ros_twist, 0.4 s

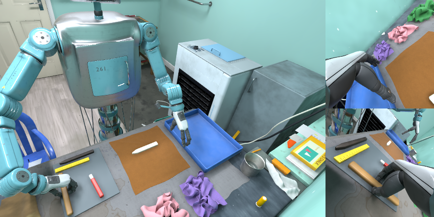R 453 -340 25, 0 0 -100, -1 100 0, 21, tips 16 28 125, 21 63 126, 5 65 126. L 494 195 129, 0 0 -100, -100 0 0, 96, tips 15 12 123, 21 -106 124, 4 -106 125. Base. Camera 945 -253 814, -62 46 -64, 53 84 9

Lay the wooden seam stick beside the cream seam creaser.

right_twist: {linear: {x: 0.000, y: 0.000, z: 0.000}, angular: {x: 0.00, y: 0.00, z: 0.00}}
right_gripper: {position: 0.004}
right_thumb: {thumb_x: 0.000, thumb_y: 0.017, thumb_z: -0.006}
right_index: {index_x: -0.001, index_y: -0.016, index_z: -0.006}
right_middle: {middle_x: -0.001, middle_y: -0.007, middle_z: -0.002}
left_twist: {linear: {x: 0.000, y: 0.000, z: 0.000}, angular: {x: 0.00, y: 0.00, z: 0.00}}
left_gripper: {position: 0.096}
left_thumb: {thumb_x: 0.000, thumb_y: 0.000, thumb_z: 0.000}
left_index: {index_x: 0.000, index_y: 0.000, index_z: 0.000}
left_middle: {middle_x: 0.000, middle_y: 0.000, middle_z: 0.000}
cmd_vel: {linear: {x: 0.000, y: 0.000}, angular: {z: 0.000}}
